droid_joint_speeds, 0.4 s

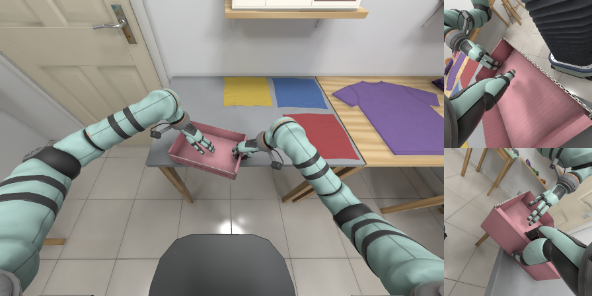R joints 36 29 -23 113 86 -101 9, 453 -80 784, 0 0 -100, 32 95 0, 3, tips 13 43 102, 18 58 105, 4 59 104. L joints 63 45 -49 97 108 -94 -22, 504 114 802, 16 22 -96, 22 94 25, 21, tips 46 -87 63, 22 -120 81, 6 -121 93. Torso joints 178. Base. Head 0 45. Camera 182 0 1280, 54 0 -84, 0 -100 0

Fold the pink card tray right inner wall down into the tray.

[0.01, 0.01, 0.01, -0.03, 0.03, 0.01, -0.04, 1.00, 0.000, 0.000, 0.000, 0.000, 0.000, 0.000, 0.000, 0.000, 0.000, 0.23, 0.20, 0.05, 0.12, 0.35, -0.15, 0.17, 0.70, 0.000, 0.000, 0.000, 0.000, 0.000, 0.000, -0.004, -0.011, -0.011, 0.000, 0.000, 0.000, 0.000, 0.00, 0.00]
